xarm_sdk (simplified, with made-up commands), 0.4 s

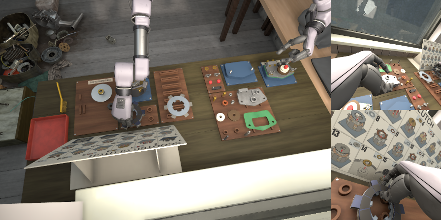R 511 -443 35, 18 -1 -98, 95 -27 17, 5, tips 14 31 124, 21 59 125, 5 44 65, -12 41 58, -27 39 53. L 377 219 183, 0 -78 -62, -100 0 0, 16, tips 15 -25 124, 22 -68 125, 5 -43 74, -11 -40 66, -27 -37 60. Base. Camera 831 -335 814, -41 6 -91, 15 99 0
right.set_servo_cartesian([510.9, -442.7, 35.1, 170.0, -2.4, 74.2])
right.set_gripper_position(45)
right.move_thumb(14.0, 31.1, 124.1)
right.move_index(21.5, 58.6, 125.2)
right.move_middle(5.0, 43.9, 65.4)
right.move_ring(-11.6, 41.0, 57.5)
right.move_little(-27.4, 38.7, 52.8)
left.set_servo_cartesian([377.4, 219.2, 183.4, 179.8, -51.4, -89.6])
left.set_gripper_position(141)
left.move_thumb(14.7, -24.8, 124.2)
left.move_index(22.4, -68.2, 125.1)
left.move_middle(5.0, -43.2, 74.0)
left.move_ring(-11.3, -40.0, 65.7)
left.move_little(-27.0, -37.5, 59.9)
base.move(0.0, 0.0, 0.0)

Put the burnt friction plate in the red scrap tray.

right.set_servo_cartesian([513.4, -442.8, 39.5, 170.0, -2.4, 74.2])
right.set_gripper_position(0)
right.move_thumb(16.6, 42.2, 121.1)
right.move_index(20.5, 47.3, 121.4)
right.move_middle(5.0, 44.9, 62.8)
right.move_ring(-11.6, 42.4, 55.7)
right.move_little(-27.5, 40.1, 50.8)
left.set_servo_cartesian([377.4, 219.1, 183.4, 179.8, -51.4, -89.6])
left.set_gripper_position(145)
left.move_thumb(14.8, -24.6, 124.2)
left.move_index(22.1, -67.4, 125.0)
left.move_middle(5.0, -43.2, 74.1)
left.move_ring(-11.5, -39.9, 65.8)
left.move_little(-27.2, -38.1, 59.4)
base.move(0.0, -0.2, 0.0)
